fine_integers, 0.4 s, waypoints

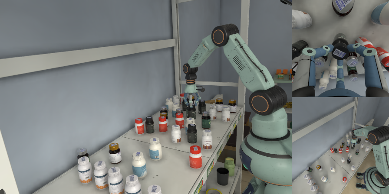R 281 -408 134, -1 1 -100, 94 34 0, 39, tips 0 -28 145, 24 14 145, -24 13 145. Base. Camera 429 973 601, 11 -96 -27, -99 -9 -8
28087,-40779,13426,-18060,-25605,-33,3890,0,-2776,14509,2392,1382,14500,-2352,1318,14493,0,0,0

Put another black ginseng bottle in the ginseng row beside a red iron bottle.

29540,-39411,19052,-17464,-26026,-28,2403,0,-1194,13845,306,223,13436,-352,177,13501,-1,4,0
